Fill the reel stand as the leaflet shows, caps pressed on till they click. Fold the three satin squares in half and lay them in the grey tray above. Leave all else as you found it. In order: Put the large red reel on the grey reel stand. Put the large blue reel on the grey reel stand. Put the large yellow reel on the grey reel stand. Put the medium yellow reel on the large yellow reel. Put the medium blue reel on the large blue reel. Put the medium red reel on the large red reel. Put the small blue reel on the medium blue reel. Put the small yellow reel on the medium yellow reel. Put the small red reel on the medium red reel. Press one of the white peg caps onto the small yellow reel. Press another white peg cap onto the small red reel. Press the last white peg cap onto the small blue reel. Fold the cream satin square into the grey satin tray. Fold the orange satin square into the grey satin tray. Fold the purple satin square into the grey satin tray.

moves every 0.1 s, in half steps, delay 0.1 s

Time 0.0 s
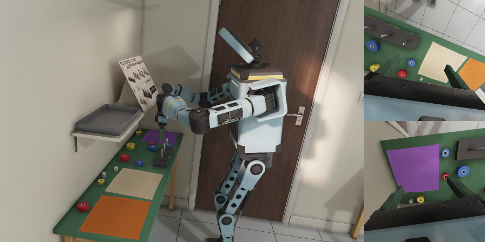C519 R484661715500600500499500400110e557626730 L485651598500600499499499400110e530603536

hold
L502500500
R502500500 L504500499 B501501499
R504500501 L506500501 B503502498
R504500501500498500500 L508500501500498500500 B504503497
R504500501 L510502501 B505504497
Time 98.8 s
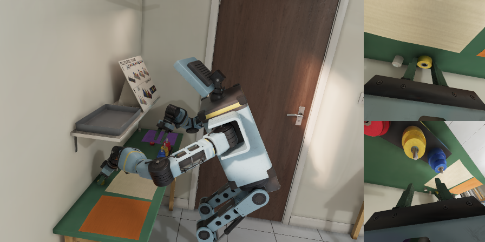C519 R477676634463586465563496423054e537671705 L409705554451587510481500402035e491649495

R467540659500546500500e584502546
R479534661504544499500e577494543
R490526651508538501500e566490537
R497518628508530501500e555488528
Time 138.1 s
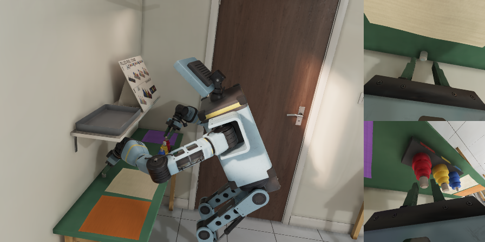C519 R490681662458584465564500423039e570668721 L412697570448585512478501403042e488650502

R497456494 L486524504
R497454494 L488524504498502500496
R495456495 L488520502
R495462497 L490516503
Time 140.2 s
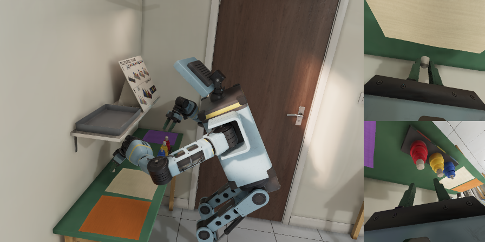C519 R489667660458584465564500423047e560664722 L422695574448584514473500404021e489651500

L570488552500522498500
L568488552500522500500
L567486553500522500500
L567482553500522500500
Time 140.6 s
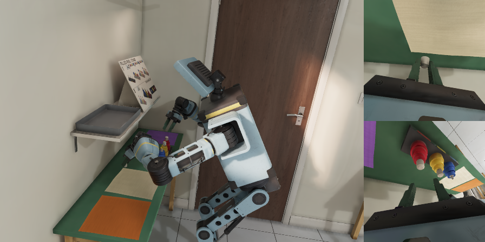C519 R489667660458584465564500423047e560664722 L437692585452585522458500409021e490651500

L563472555502522498500e489492518
L559462554500522498500e485484522
L556458552500522500500e484484527
L556458552500522500500
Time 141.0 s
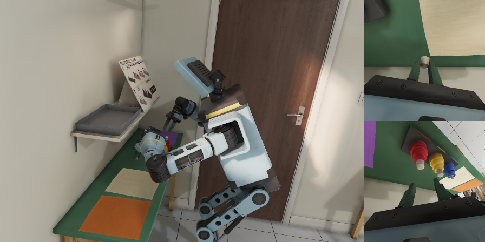C519 R489667660458584465564500423047e560664722 L450685596456585530443500418021e488650504

L556460552500522500500
L556458552500520500500
L560460552502522500500
L564462549502522500500
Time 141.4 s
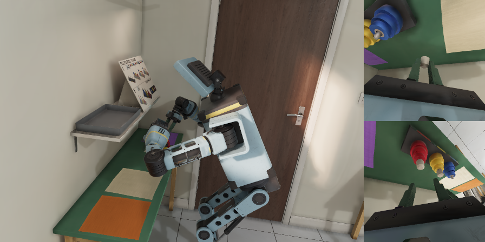C519 R489667660458584465564500423047e560664722 L463677607461585536431500428021e484647511

L567466543500522498500
L569470542500522498500e488484538
L566478539500522500500
L560486534500520500500
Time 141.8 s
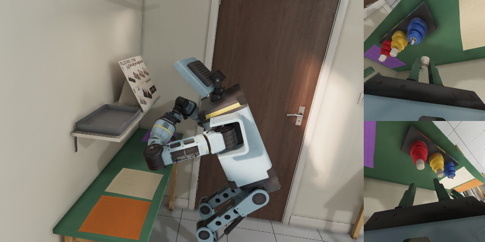C519 R489667660458584465564500423047e560664722 L477670617468585542420500440021e482645519

L539506520500514500500
L520528509
L507534503
L502528502
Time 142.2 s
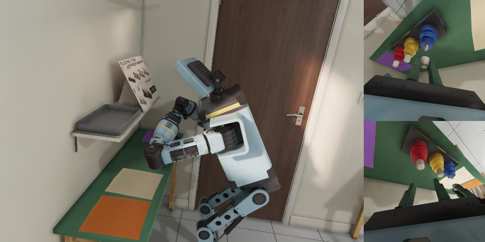C519 R489667660458584465564500423047e559664722 L485672621472585545415500447021e482646524

L500516500
hold
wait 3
L500502498
L500506498
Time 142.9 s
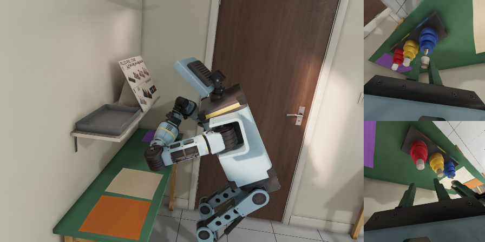C519 R489667660458584465564500423047e559664722 L485675621472585545415500447021e483648524

L500510500
L500512500
L500512500
L500512500
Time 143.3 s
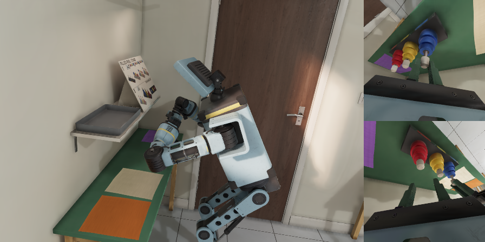C519 R489667660458584465564500423047e560664722 L485677620472585545415500447021e483649523

L500512500
L500512500
L500510500
L500512500
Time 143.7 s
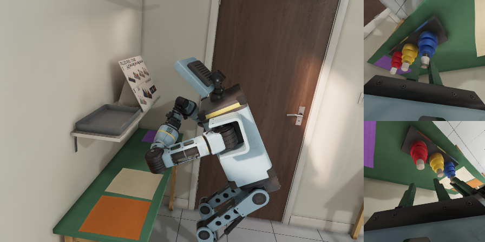C519 R489667660458584465564500423047e559664722 L485680621472585545415500447021e484651523

L500512500
L500512500
L500500500
hold
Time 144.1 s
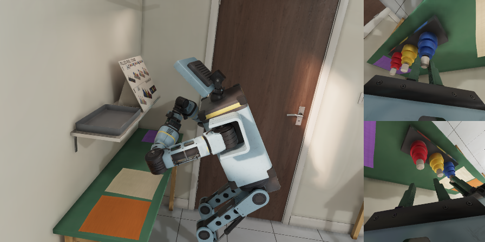C519 R489667660458584465564500423047e560664722 L485681620471584545415500447021e484652522

hold
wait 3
L500504500
L500508500
L500514500
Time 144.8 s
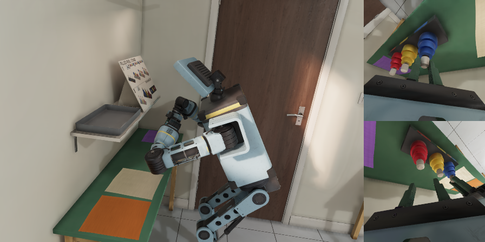C519 R489667660458584465564500423047e559664722 L485681621472585545415500447021e484652523

L500520500
L500524500
hold
L500526500
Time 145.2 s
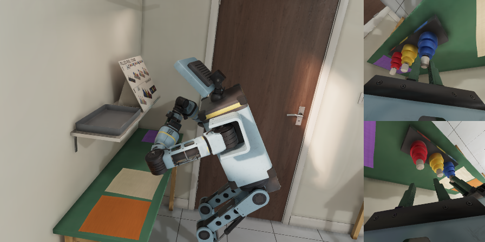C519 R489667660458584465564500423047e560664722 L485681621471584546415500447021e484652522

hold
hold
L498526500
hold
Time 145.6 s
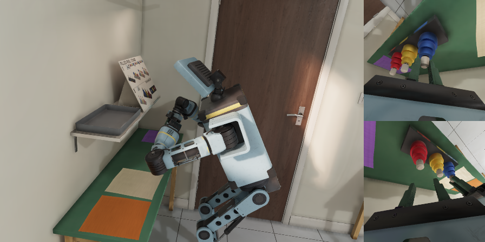C519 R489667660458584465564500423047e560664722 L485681620471584546415500447021e484652522

hold
hold
L498528500
hold
hold
L498526500
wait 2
L498524500
L498518500
L498512500
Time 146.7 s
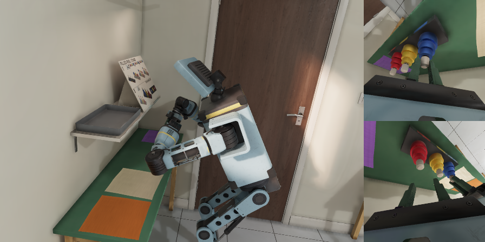C519 R489667660458584465564500423047e560664722 L485681620471584546415500447021e484652522

L498506500497500496500
L498500500
L498494500
L498490500
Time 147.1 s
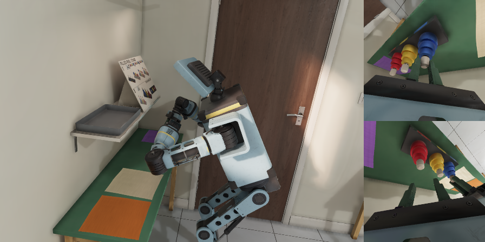C519 R489667660458584465564500423047e559664722 L485681620472585545415500447021e484652522

L498488500
L498490500
L502494500
L502496500
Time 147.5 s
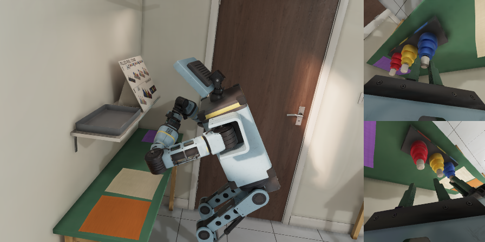C519 R489667660458584465564500423047e559664722 L484681621472585544415500447021e484652523

L502498500
hold
hold
L500500500500500500500
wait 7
L500500500500500500525
hold
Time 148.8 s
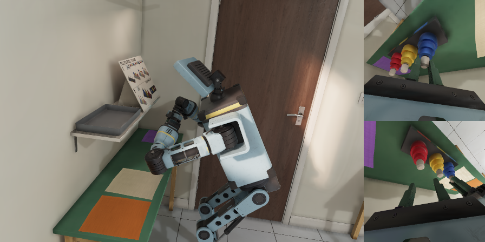C519 R489667660458584465564500423047e559664722 L484681620472585545415500447021e484652523

hold
hold
L500498500
L503484495
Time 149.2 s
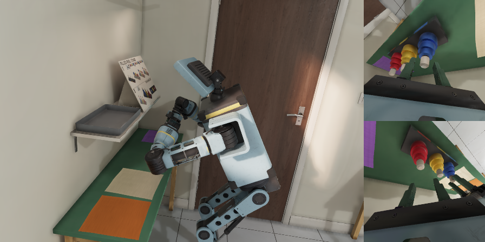C519 R489667660458584465564500423047e559664722 L484681620472585545415500447046e484652523

L507468493
L506456489
L506452489
L504454489
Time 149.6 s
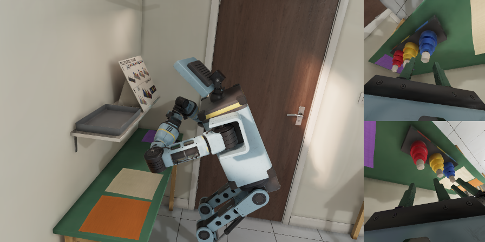C519 R489667660458584465564500423047e559664722 L486675619472585545415500447046e483649523

L503462491
L501478496
hold
hold
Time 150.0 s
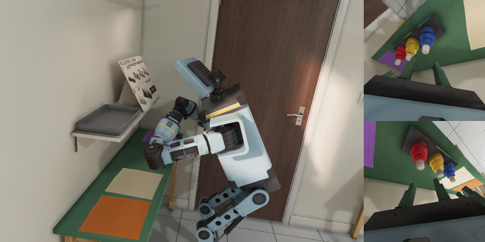C519 R489667660458584465564500423047e560664722 L486667617472585545415500447046e482645523

hold
B500502500
B501506500
B502510500
B502514500
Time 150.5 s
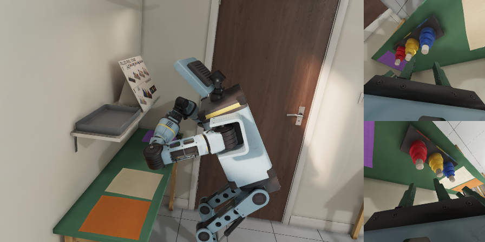C519 R489667659458584465564500423047e559664721 L486667616472585544415500447046e481645522

L500500498 B502517500
B503521501
B504525501
B504528500
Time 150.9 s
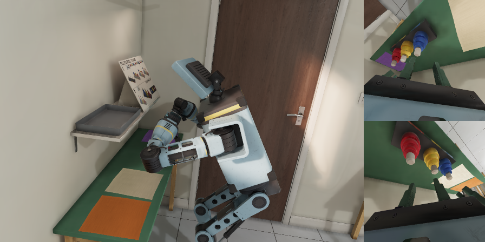C519 R486667650458584465564500423047e556664711 L483667606472585544415500447046e479645512

B504530500
B505532501
B505534501
B505536500
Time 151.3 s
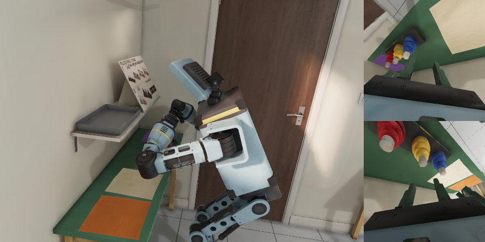C519 R483667638458584465564500423047e553664701 L480667595472585544415500447046e476645502

B505537500
B506538501
B506539501
B505538501
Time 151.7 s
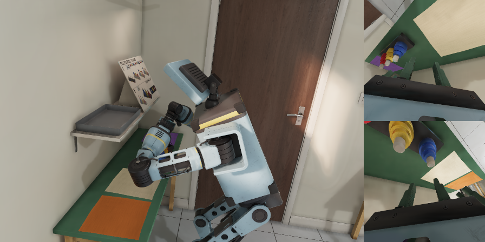C519 R478667622458584465564500423047e548664685 L475667579472585544415500447046e471645486

B505538500
B505537500
B505535500
B505533501
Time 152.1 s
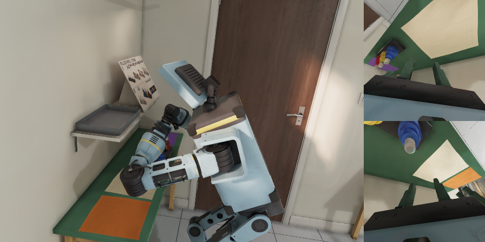C519 R473667606459584465564500424047e544664669 L471667562472585544416500447046e467645470

B505531501
B504529501
B504526500
B503522500
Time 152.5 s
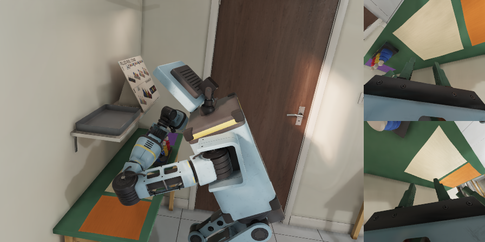C519 R469667592459584465565500424047e540664656 L467667549472585544416500446046e463645456

B503519500
B502516500
B502512500
B501507501
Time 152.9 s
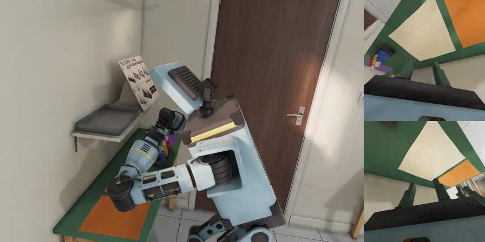C519 R467667585459584465565500424047e537664647 L465667542472585544416500446046e461645448

B501503501
hold
hold
hold
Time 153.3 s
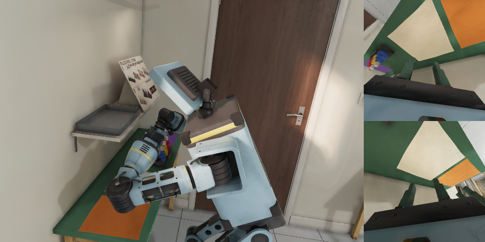C519 R467667584459584465565500424047e536664645 L464667540472585544416500446046e460645446

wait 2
R500502500 L500502500
Re510492499 Le505494495
R500502500e516486498 L500502500e507488493
Re518484497 Le509486493
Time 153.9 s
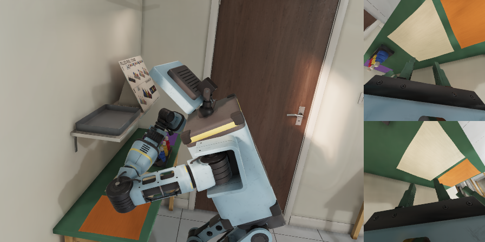C519 R467667584459584465565500424047e537664645 L464667540472585544416500446046e461645445

Re519482495 Le511488492
Re521478495 L500502500e513482490
R500502500e525474494 Le515478490
Re527472492 Le517474489
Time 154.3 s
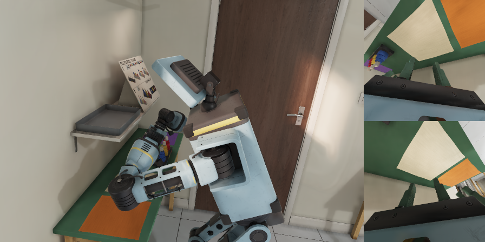C519 R467667584459584465565500424047e542658644 L464667540472585544416500446046e464640443

R500502500e527468492 L500502500e519470489
Re527466492 Le521470489
Re525466490 L502504498e523468489
Re525466488 Le523466491
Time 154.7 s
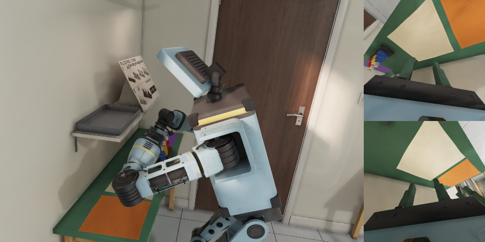C519 R467667584459584465565500424047e547653643 L464667540472585544416500446046e467635442

R502502498e523466489 Le525466492
Re523464489 Le525464494
Re520464487 Le525460494
Re520466485 Le528458496
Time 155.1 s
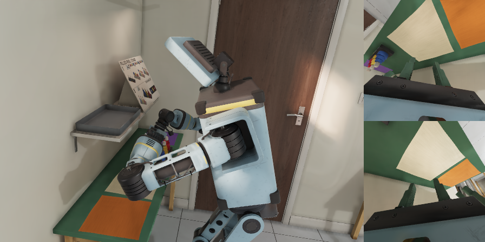C519 R467667583459584465565500424047e552645641 L464668540472585544416500446046e472627440

R500500500e518466483 L500500500e530458498
Re514470486 Le528462498
Re510476488 L502498500e522470501
R502500500e509484491 L502500500e518478501
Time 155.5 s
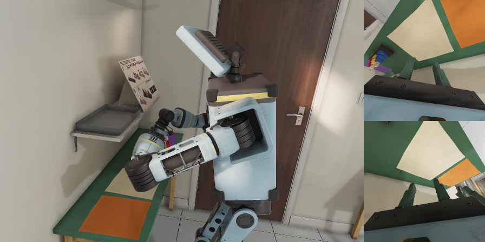C519 R467667583459584465565500424047e556638637 L464667540472585544416500446046e478618439

R500496500e505488493 Le514480500
Re503490495
L500496500
hold
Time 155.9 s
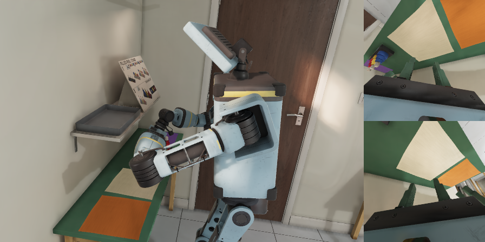C519 R467667583459584465565500424047e557635636 L464667540472585544416500446046e481614439

L498498500
L498496500
hold
hold
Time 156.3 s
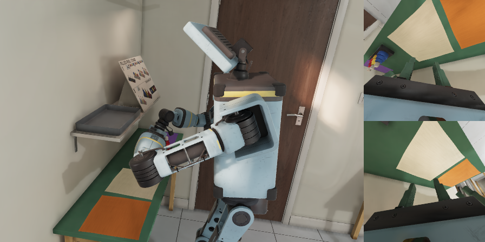C519 R467667583459584465565500424047e557635636 L464667540472585544416500446046e481614439

R498502500502496500500 L496502501498502500500
R498510500504494499500 L494510499496506501500
R496518501508490497500 L492518499492512501500
R494524499512486496500 L490522499490516501500
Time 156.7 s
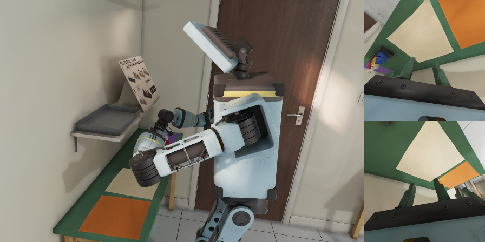C519 R467669583461585466567501426047e557635636 L463669540473586543414499449046e481614440

R492528499514484496500 L488528500488518502500
R494532499514482496500 L484532498486520500500
R494534501513482494500 L484534500486520500500
R492534501515482494500 L486534500486520500500
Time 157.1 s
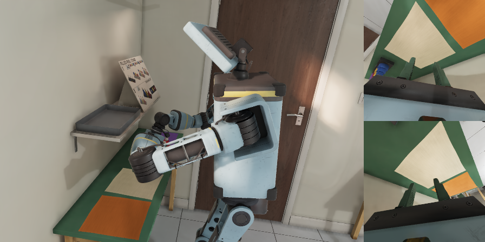C519 R465676583468590469576505435047e552635634 L460676540479590538408494462046e480613443

R492534499516480496500 L486534498486520500500
R492534499516480496500 L484532498486522502500
R494534501515482494500 L484534498486522502500
R494534501515482494497 L484534498486520500500
